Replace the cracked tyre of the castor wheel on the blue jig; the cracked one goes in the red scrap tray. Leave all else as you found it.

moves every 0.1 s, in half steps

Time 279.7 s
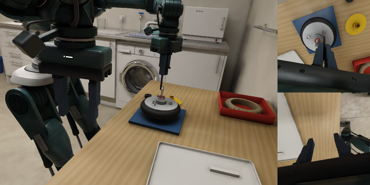C523 R476549334500600500402500519049e403485320 L527554424500600500572500570005e519492499

L495500511500386500500
L499500506502388500500
L500500504502390502500
L500500502500388502500
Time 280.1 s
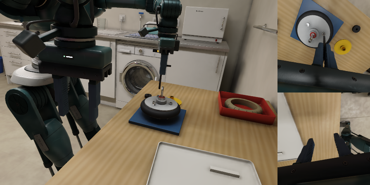C523 R476549334500600500402500519049e403485320 L527554426500600500495500600005e519492500

L500500504500388500500
L499498504502390500500
L498498502502408502500
L498500500500432502500
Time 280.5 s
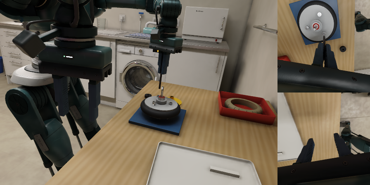C523 R477549334500600500402500519049e403485320 L526553427500600500431500572005e519492501

L498500500500464500500
L498500500500488500500
hold
hold
